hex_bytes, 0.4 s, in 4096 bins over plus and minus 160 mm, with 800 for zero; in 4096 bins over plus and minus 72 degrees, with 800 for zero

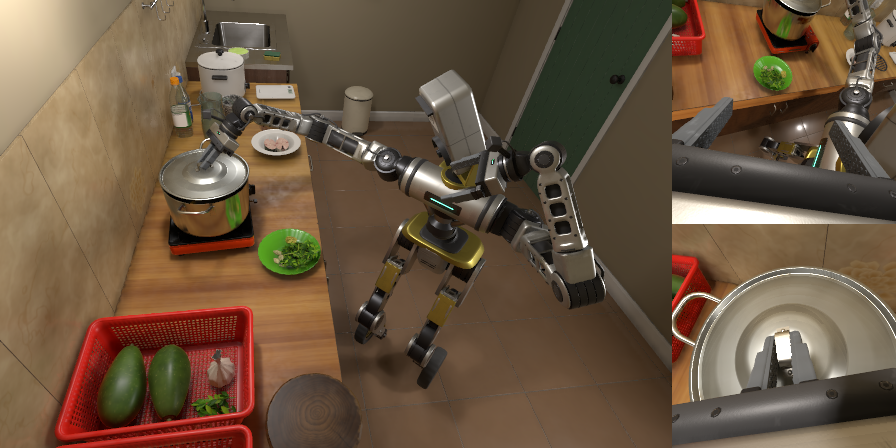R -352 732 1022, -59 69 -41, -57 0 82, 15. L 323 539 749, -69 63 36, 34 -16 93, 110. Camera 1844, 6 68 73, 100 -9 0

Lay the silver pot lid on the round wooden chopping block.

8FB7C3683800800800FEF800800800800800800000
